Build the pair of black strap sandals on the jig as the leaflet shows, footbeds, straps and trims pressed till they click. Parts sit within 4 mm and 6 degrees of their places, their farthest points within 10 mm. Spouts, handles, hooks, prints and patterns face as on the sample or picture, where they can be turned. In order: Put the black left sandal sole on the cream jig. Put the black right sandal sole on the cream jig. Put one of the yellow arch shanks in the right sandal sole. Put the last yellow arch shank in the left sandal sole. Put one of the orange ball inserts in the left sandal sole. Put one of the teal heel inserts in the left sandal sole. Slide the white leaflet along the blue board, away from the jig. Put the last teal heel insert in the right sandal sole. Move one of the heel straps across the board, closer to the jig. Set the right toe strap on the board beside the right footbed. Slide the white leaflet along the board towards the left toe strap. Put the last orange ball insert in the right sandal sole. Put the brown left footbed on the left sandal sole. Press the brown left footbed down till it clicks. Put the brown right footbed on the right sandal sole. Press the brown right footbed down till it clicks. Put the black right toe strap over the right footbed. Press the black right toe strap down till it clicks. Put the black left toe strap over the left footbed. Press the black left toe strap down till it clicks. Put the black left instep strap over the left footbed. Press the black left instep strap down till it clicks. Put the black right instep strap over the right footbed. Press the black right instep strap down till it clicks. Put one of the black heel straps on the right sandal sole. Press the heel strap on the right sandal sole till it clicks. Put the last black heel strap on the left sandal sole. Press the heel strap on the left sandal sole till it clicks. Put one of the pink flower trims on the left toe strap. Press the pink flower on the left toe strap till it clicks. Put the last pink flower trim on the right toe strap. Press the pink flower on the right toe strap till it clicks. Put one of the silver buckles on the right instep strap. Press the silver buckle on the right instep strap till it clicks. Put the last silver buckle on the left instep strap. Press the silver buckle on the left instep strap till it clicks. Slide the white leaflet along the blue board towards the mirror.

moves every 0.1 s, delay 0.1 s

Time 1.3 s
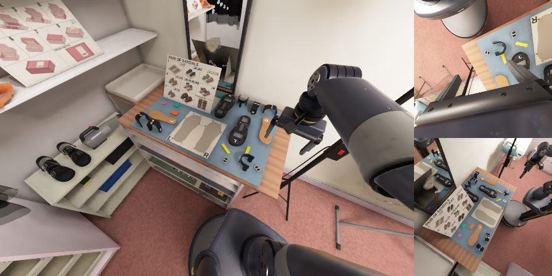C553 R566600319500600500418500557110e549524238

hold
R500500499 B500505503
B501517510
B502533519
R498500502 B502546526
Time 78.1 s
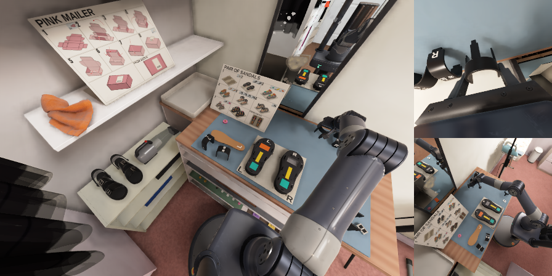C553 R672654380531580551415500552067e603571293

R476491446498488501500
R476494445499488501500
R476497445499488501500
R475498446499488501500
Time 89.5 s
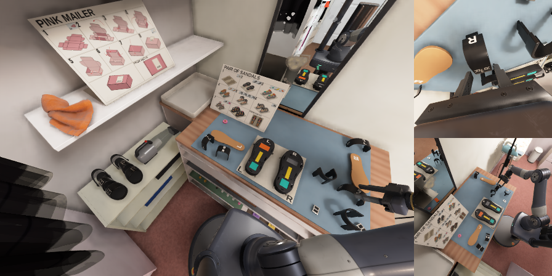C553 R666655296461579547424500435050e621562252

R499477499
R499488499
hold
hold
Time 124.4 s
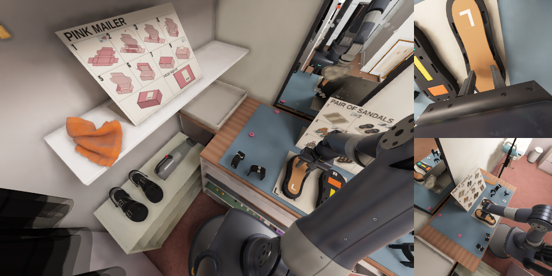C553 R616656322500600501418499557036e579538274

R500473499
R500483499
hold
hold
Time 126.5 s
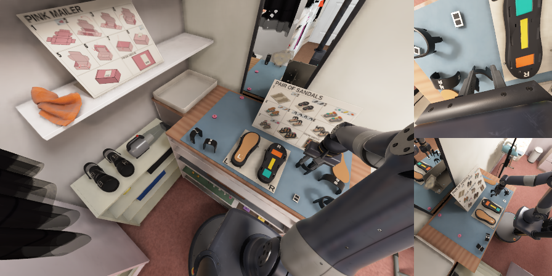C553 R615649322500600501418499557036e579536268

B500451500
B500458500
B500465500
B500475500
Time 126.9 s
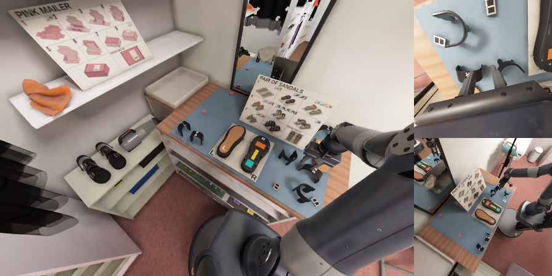C553 R615649322500600501418499557036e577536269

B500485500
hold
hold
R500499501500500500527 B500500500
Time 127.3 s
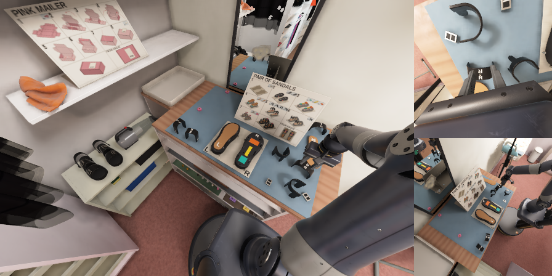C553 R615649322500600501418499557036e576536270

R507496506501499500500
R516493514502498499500
R527498526504497498500
R536505536505495497500
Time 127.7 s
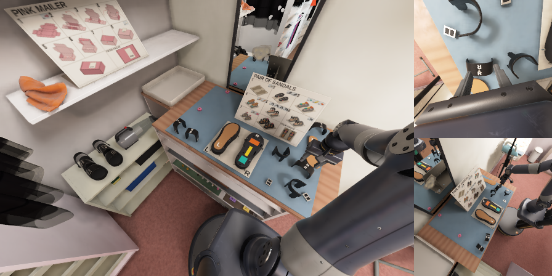C553 R620647327501600503417499555059e579538273

R541511540505495497500
R542514541505495497500
R542518541506494496500
R541520541506494496500
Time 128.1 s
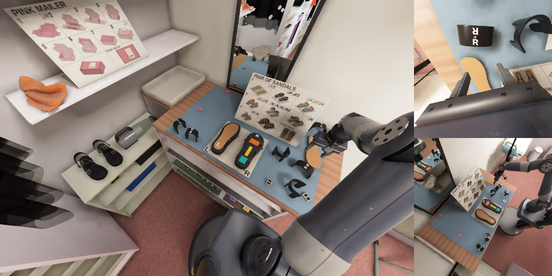C553 R637652344504599510413499548063e591551284

R539522538506495496500
R535523534505496497500
R525521524504497497500
R515517514
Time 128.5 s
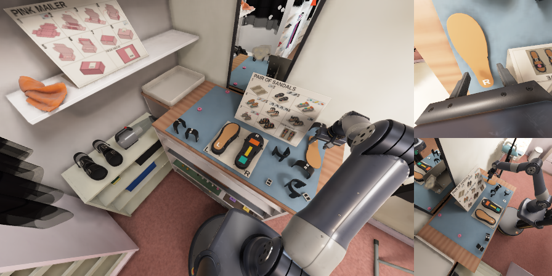C553 R653662360507598518409499542063e600567293

R507510506
hold
hold
hold
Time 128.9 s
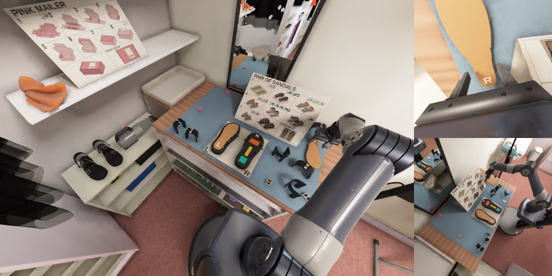C553 R656666363509598519409500541063e601571294

R500508500501499500500
R500516500
R500516499
R500510499
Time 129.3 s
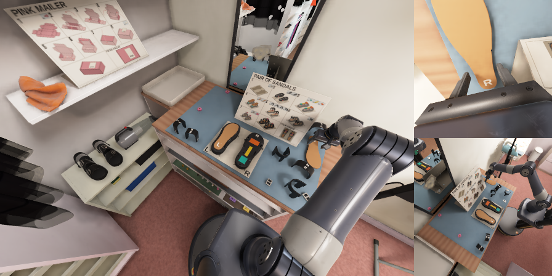C553 R656670363508598520409499541063e602573295

R500504499
hold
hold
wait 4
R500499499500500500460
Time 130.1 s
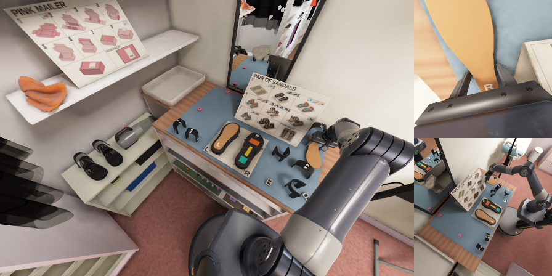C553 R656672363508598520409500540063e602574295

R500499499500500500460
R499499499500500500460
R499499499500500500460
R500499500500500500490
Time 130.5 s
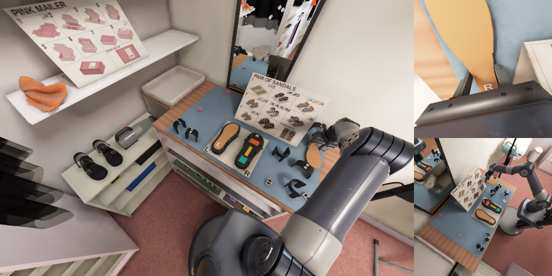C553 R656672363508598520409500541052e602574295

R500499500500500500490
R498492497500499500490
R496478494500497499500
R489467485499492499500
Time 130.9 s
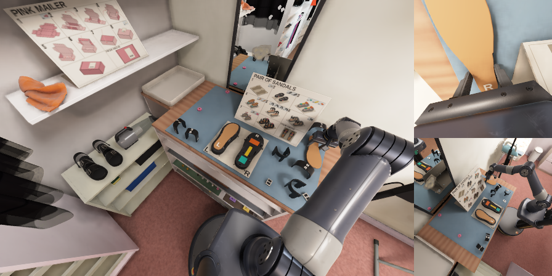C553 R655668362508598520408500539052e601571294

R479461472497484498500
R470463463495476498500
R465469460494471498500
R463477461493468498500
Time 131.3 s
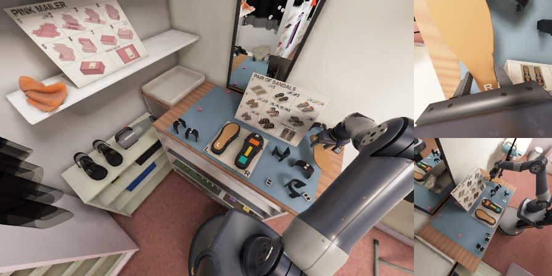C553 R644653348506598517400505508052e592552284

R464483465493467498500
R465487470494467499500
R466491474494467499500
R467493478495467500500
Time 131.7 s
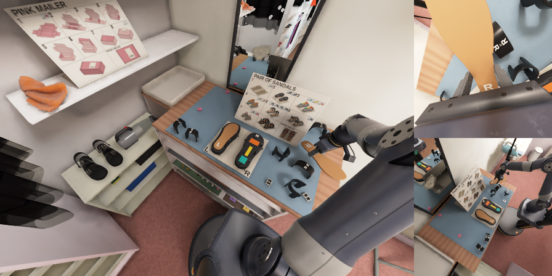C553 R629648335503599510409506459052e583541276

R467494482495467500500
R467496485495467501500
R467498488495467501500
R467499492496467502500
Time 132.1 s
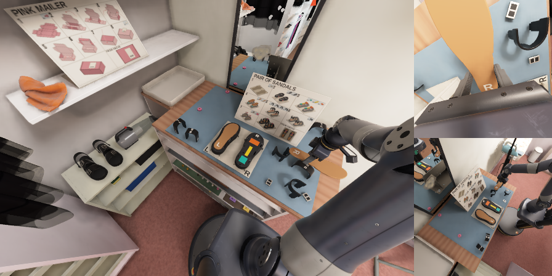C553 R615646328499600503440502420052e576537272

R466499495497467502500
R466501498497467503500
R465502501497468503500
R464504505497467504500
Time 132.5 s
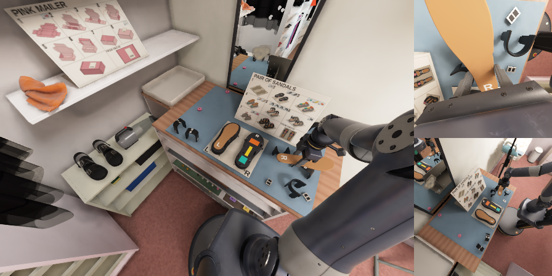C553 R600647328495600497485496401052e570535272

R462504508498467504500
R461506512498468505500
R459507515499468506500
R457508519499468506500
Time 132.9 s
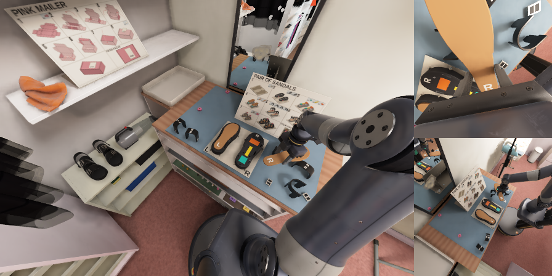C553 R583649333492599490534494406052e565537278

R453510523499467506500
R452513527500469506500
R453515528500472507500
R462516524500479506500
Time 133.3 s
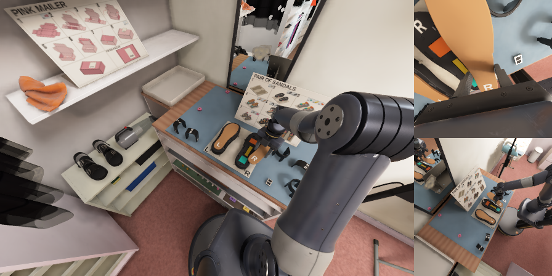C553 R563655344489598484573497432052e558543289

R475515516500487504500
R486511508501494502500
R496504503501498501500
hold
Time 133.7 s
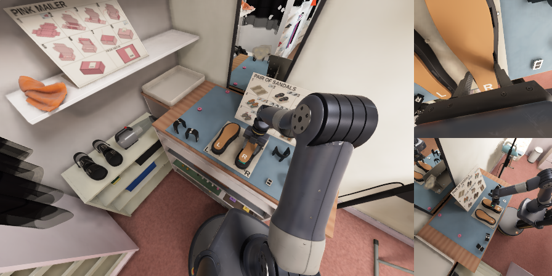C553 R555660348487598483581500442052e556547295

R501499499
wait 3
R501499498
hold
hold
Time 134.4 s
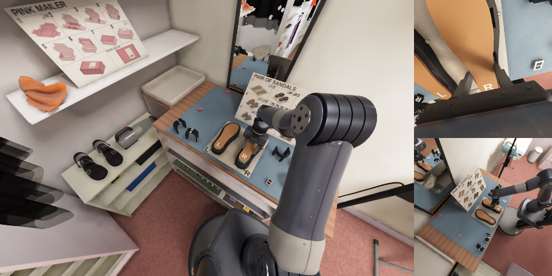C553 R555660348487598483581500442052e556547295

R501499499
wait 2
R500502498
R500504498
R500505498500499500500
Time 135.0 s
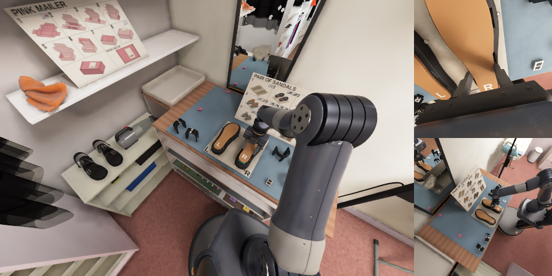C553 R555661348487598483581500442052e556547295

R500505498
R500506499
R500506499
hold
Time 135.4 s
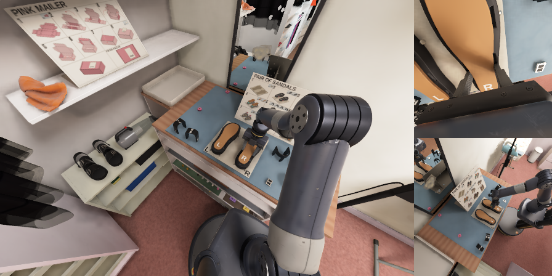C553 R555664348487598482582500442052e556549297

hold
R501499499
hold
R501499499500500500510
R500499499500500500507
hold
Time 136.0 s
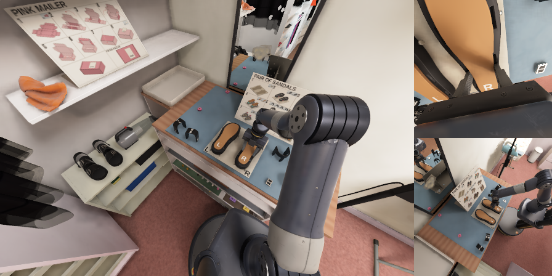C553 R555664348487598482582500442057e556549297

hold
R501498499
R501491500501500499500
R503485503502500498500
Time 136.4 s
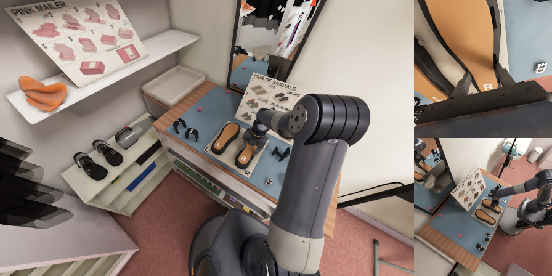C553 R555663348488598483582500442059e556548296

R510488513507500495500
R517494523512500492500
R517500522512500492500
R512503515509500494500
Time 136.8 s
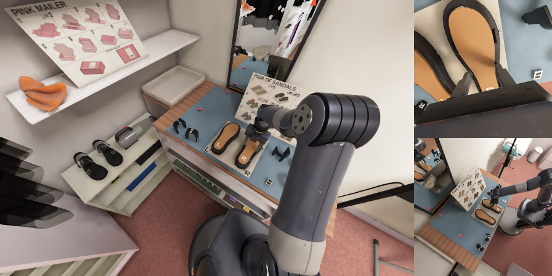C553 R561660356497600496582500442059e556546294

R506502507
R502500502
hold
hold
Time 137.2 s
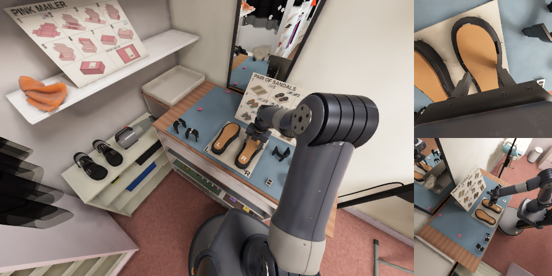C553 R562660358500600500582500442059e556547295

R500499499500500500477
hold
hold
hold
hold
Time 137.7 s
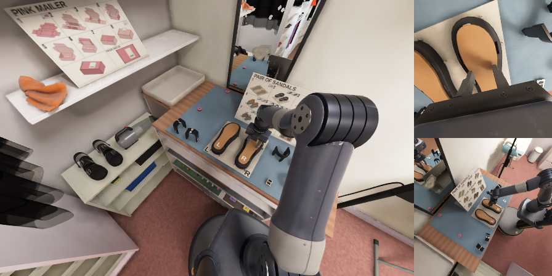C553 R562660358500600500582500442036e556547295

hold
R500501498
R500506498
R500512498501500500500
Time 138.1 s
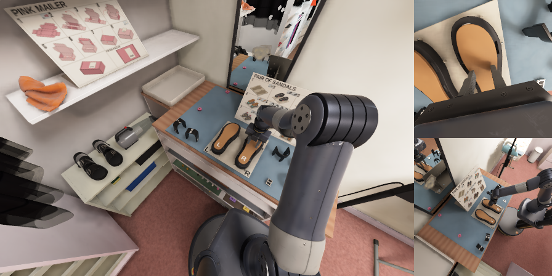C553 R562662358500600500582500442036e556547295

R500514498
R501515499
R501518499
R501520499
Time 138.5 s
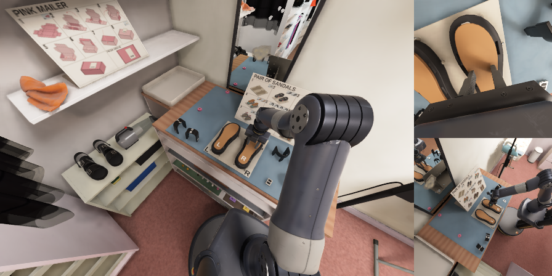C553 R562663359500600501582501442036e556548297

hold
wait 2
R501517498
R501512498
R501505498
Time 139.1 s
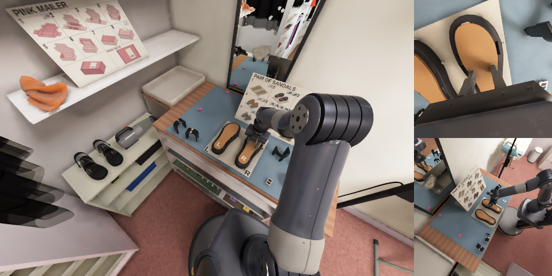C553 R562663359500600501582500442036e556548296

R501499499
R501494499
R501493499
hold
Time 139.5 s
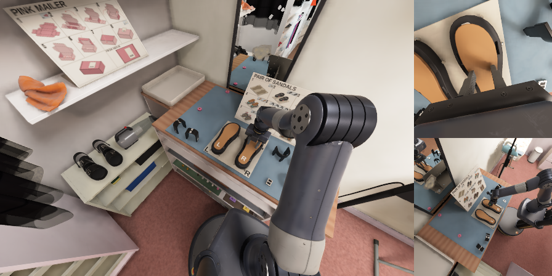C553 R562661358500600500582500442036e556547295

hold
hold
R505491496500504500517
R512482492500510500500
R523479486500519500500
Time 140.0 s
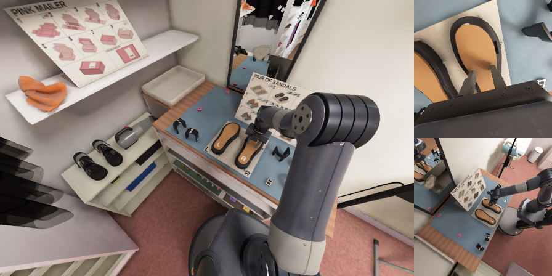C553 R564659357500600500579500439041e556545292

R532480482500526500500
R536483479500530500500
R537486478500532500500
R537490478500532500500
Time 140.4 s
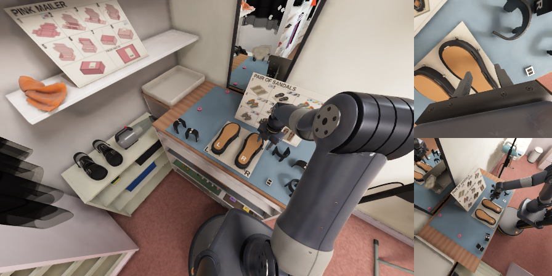C553 R577651350500600501549501413053e562540284

R538491479500532500500
R538493479500532500500
R538494478500532500500
R537496478500532500500
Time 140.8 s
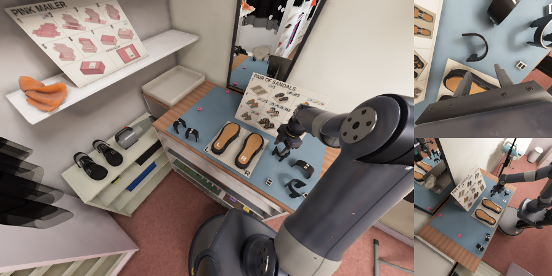C553 R593647341500600501503501400053e568537278

R537497478500532500500
R537499479500532500500
R537501479500531500500
R537505479499531500500
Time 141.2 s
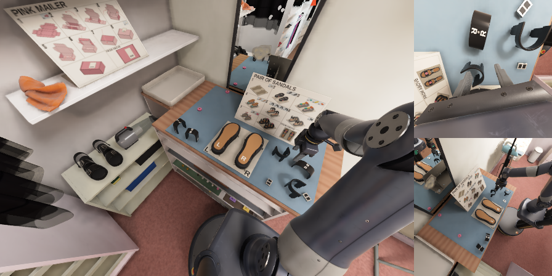C553 R610647333499600501456501410053e575537274

R534509480499529499500
R525513485500521499500
R514514491500513500500
R506509496500506500500
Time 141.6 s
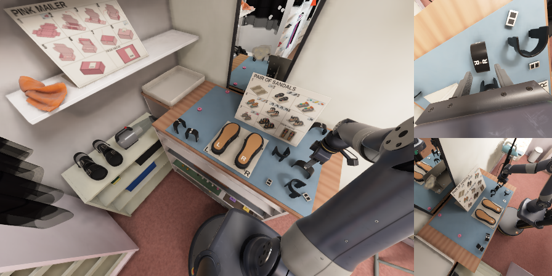C553 R622651326500600501427501432053e581540274

hold
hold
hold
hold
hold
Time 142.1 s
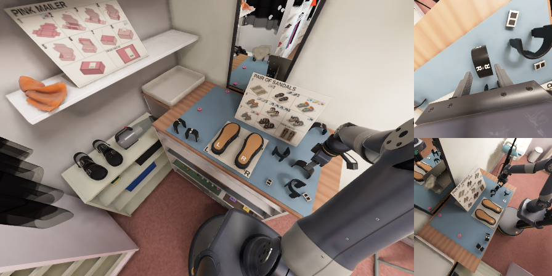C553 R623653325500600501425500434053e582540275

R499500500
hold
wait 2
R500511500
R500522500500501500500
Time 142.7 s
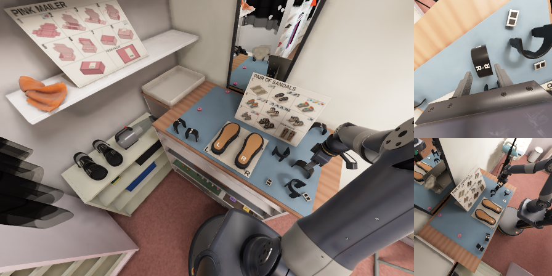C553 R623653325500600501425501434053e582541276

R500522499
R500515499
R499507499
R499502499
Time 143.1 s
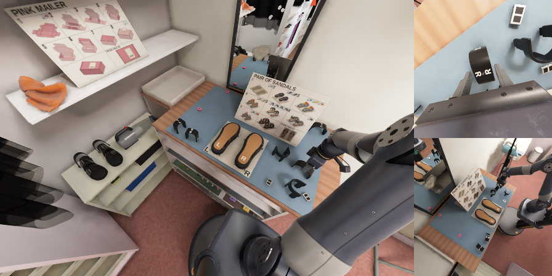C553 R623662325500600501424500435053e585544279

hold
hold
R500499499500500500460
R500499499500500500460
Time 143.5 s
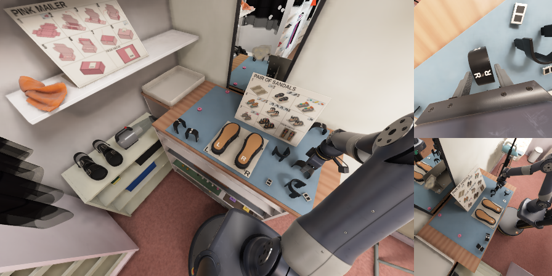C553 R623662325500600501424500435048e585544279

R500499499500500500460
R500500499500500500460
R500497500500500500490
R499486500500500500490
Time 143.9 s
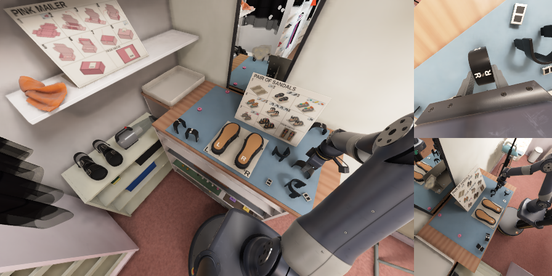C553 R623662325500600500424500435041e585544278

R497471501500500500490
R492456506500499500500
R484449512500498500500
R473453519500497500500
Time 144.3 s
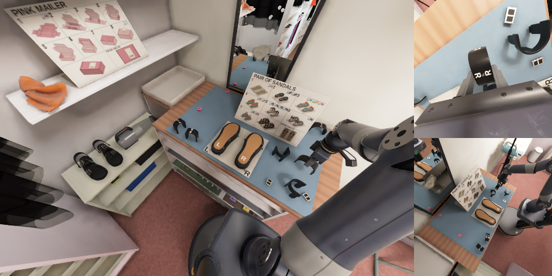C553 R619645328500600500425500434041e578538273

R464462527500495500500
R457477532500494500500
R453488535500494500500
R452499536500495501500
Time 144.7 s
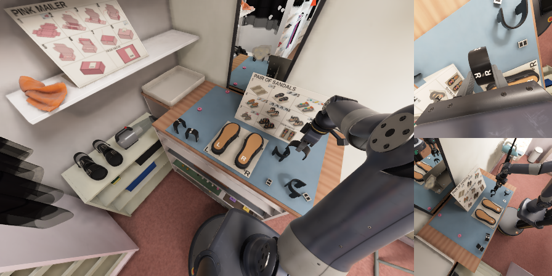C553 R602633341501600500431500428041e568535274

R451507536501494501500
R452514536501494500500
R454518534501495500500
R457523531500495501500
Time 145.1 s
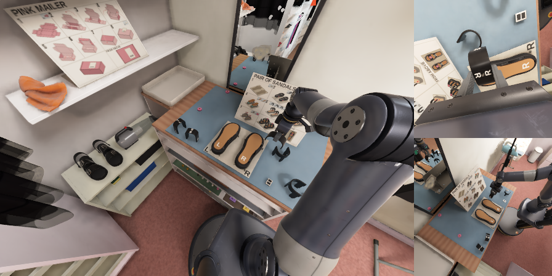C553 R581639357500600500437500422041e562540285

R462526528500495501500
R474525519501496500500
R485520511501498500500
R493510503
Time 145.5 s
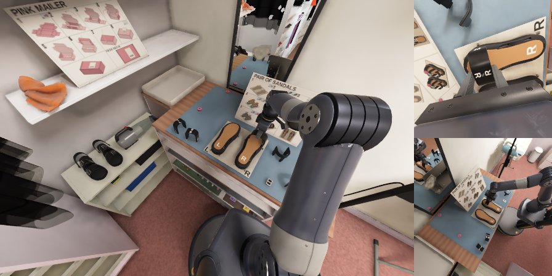C553 R568649366500600500441500419041e558547294

R499503500
hold
hold
hold
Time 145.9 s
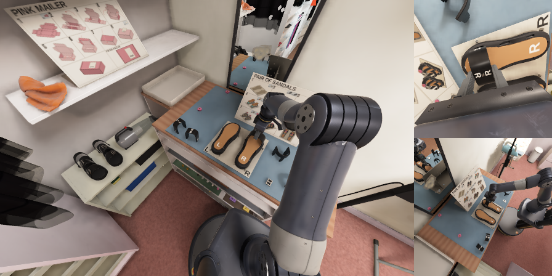C553 R568650366500600500441500419041e558547295

hold
hold
R501498498
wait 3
R500502499
R500504499
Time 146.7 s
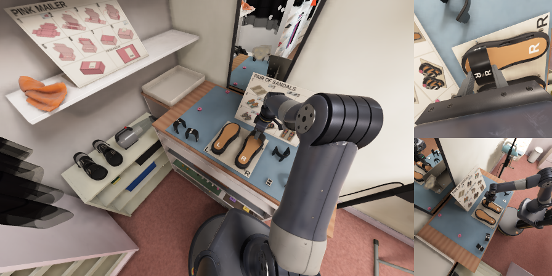C553 R568650366500600500441500419041e558547295

R500505498500500501500
R500506498
R500507499
R500508499
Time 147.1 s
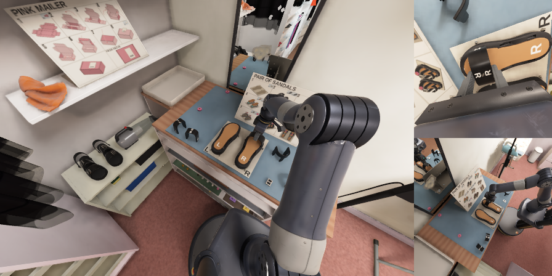C553 R568653366499600500441500419041e558548296

R500505499
hold
hold
R500501499500500500510
R500501499500500500509
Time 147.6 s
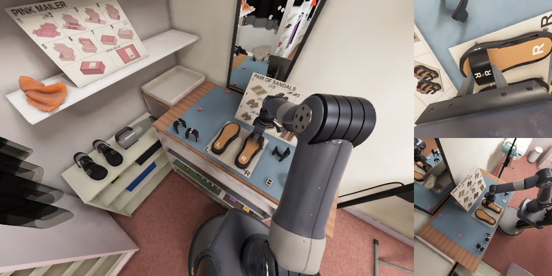C553 R568654366499600500441500419041e558549297

hold
hold
R501496499
R501491499
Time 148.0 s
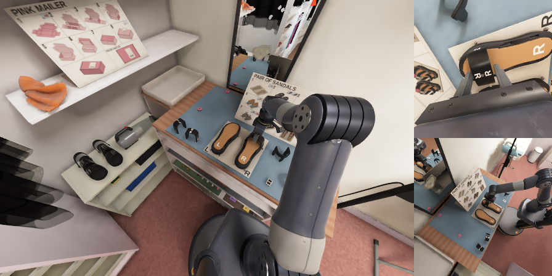C553 R568655366499600500441499419050e558549297

R500488498501500500500
R500488499
R500491499
hold
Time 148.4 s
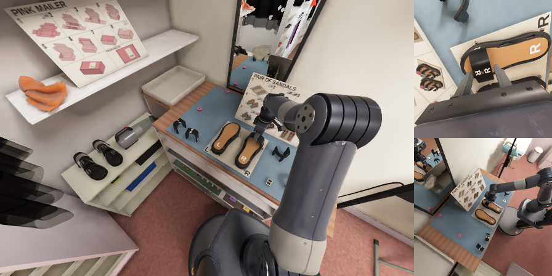C553 R568651366499600501441500419050e558547295

R500498499
hold
hold
R501499498500500500474
hold
